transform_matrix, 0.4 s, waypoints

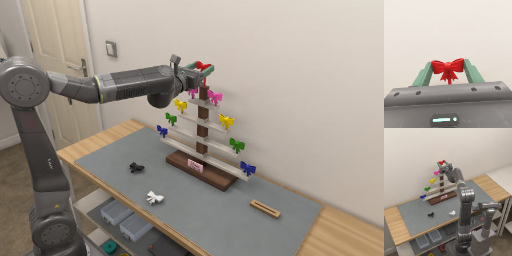R 653 -101 478, 99 -1 17, -1 -100 0, 64. Base. Camera -161 -703 773, 69 55 -48, 63 -78 2
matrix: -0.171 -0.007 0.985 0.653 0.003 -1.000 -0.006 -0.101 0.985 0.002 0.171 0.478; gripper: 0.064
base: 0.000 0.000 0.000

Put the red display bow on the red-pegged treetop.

matrix: -0.171 -0.006 0.985 0.653 0.004 -1.000 -0.005 -0.101 0.985 0.003 0.171 0.467; gripper: 0.058
